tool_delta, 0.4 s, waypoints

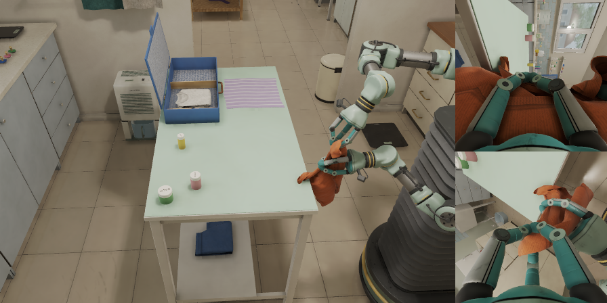R 370 824 980, -51 84 -21, 86 48 -18, 0, tips 0 -5 145, 7 1 147, -6 9 148. L 346 928 978, -99 10 -4, -6 -86 -51, 0, tips 0 3 148, 5 -5 148, -5 -5 148. Base. Camera 1855, 0 66 75, 100 1 0

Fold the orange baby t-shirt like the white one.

R511535513500500500547t500527479i463481462m537473460 L518470479500500500555t500466474i462524459m537523460 B500500500
